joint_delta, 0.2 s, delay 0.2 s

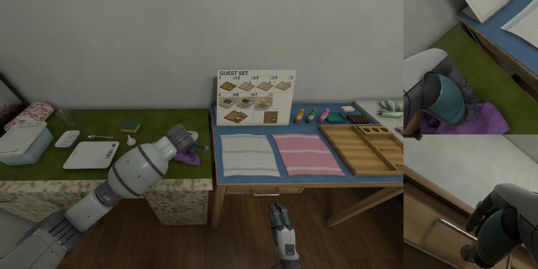R joints 6 45 -38 96 -120 -73 148, 465 -312 657, 97 1 -24, 24 0 97, 26, tips 21 35 153, 30 81 154, 5 81 154. L joints 59 27 -48 106 16 -79 44, 720 46 748, 1 0 -100, -99 12 0, 0, tips 20 -43 154, 29 -63 155, 6 -65 155. Torso joints 438. Base. Head 0 46. Camera 216 0 1394, 70 0 -72, 0 -100 0

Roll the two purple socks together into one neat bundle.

Rt500501500i500501500m500501501 L463546505596448552503499t505471490i500519493m501509495 B500500500
